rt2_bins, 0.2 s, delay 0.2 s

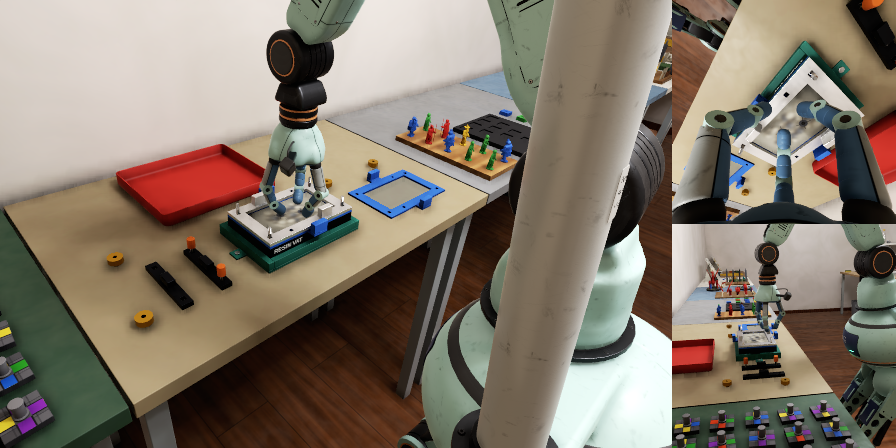R 381 35 97, 0 0 -100, 98 19 0, 34, tips 0 -25 147, 22 13 147, -22 13 147. Base. Camera -133 478 509, 57 -61 -55, -69 -72 8

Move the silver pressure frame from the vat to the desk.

0 128 112 127 129 128 116 193 128 128 128 128 128 128 128 128 128 128 128 128
